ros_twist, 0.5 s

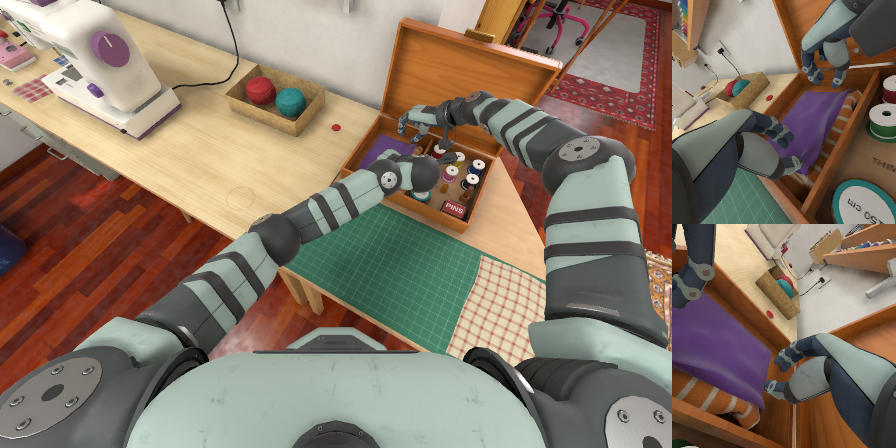R 693 -205 807, 14 15 -98, 64 74 21, 22, tips 12 22 104, 20 57 105, 6 57 105, -9 34 55. L 563 -152 807, 24 -22 -95, -81 -58 -7, 21, tips 13 -22 104, 20 -56 105, 6 -56 105, -9 -33 56. Base. Head 0 62. Camera 120 -3 1366, 46 0 -89, 0 -100 0

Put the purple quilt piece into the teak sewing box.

right_twist: {linear: {x: 0.011, y: 0.019, z: 0.072}, angular: {x: 0.00, y: 0.00, z: 0.00}}
right_gripper: {position: 0.023}
right_thumb: {thumb_x: 0.000, thumb_y: 0.000, thumb_z: 0.000}
right_index: {index_x: 0.000, index_y: 0.000, index_z: 0.000}
right_middle: {middle_x: 0.000, middle_y: 0.000, middle_z: 0.000}
right_ring: {ring_x: 0.000, ring_y: 0.000, ring_z: 0.000}
left_twist: {linear: {x: 0.011, y: 0.021, z: 0.072}, angular: {x: 0.00, y: 0.00, z: 0.00}}
left_gripper: {position: 0.022}
left_thumb: {thumb_x: 0.000, thumb_y: 0.000, thumb_z: 0.000}
left_index: {index_x: 0.000, index_y: 0.000, index_z: 0.000}
left_middle: {middle_x: 0.000, middle_y: 0.000, middle_z: 0.000}
left_ring: {ring_x: 0.000, ring_y: 0.000, ring_z: 0.000}
cmd_vel: {linear: {x: 0.000, y: 0.000}, angular: {z: 0.000}}
head: {pan: 0.00, tilt: 0.00}
